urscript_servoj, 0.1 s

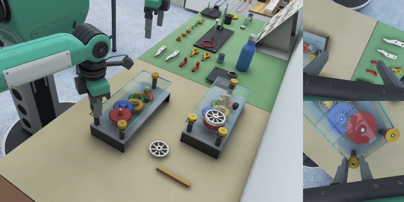R joints 93 49 -91 123 -88 90 -167, 469 -185 108, 0 0 -100, 88 -48 0, 25. L joints 100 51 -81 129 104 -98 -90, 423 194 202, 1 0 -100, -18 98 -1, 110. Torso joints 503. Base. Camera 843 -570 605, -35 67 -65, 85 52 9
servoj([1.6197, 0.8496, -1.5839, 2.1533, -1.5302, 1.5692, -2.9117]) # right
rq_move(198) # right
servoj([1.7445, 0.8974, -1.4219, 2.2576, 1.8208, -1.7121, -1.5749]) # left
rq_move(1) # left
set_torso([0.503])
set_base([0.000, 0.000, 0.0000])

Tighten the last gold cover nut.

servoj([1.6264, 0.8486, -1.5902, 2.1516, -1.5250, 1.5665, -2.8615]) # right
rq_move(255) # right
set_base([0.000, 0.000, -0.0002])
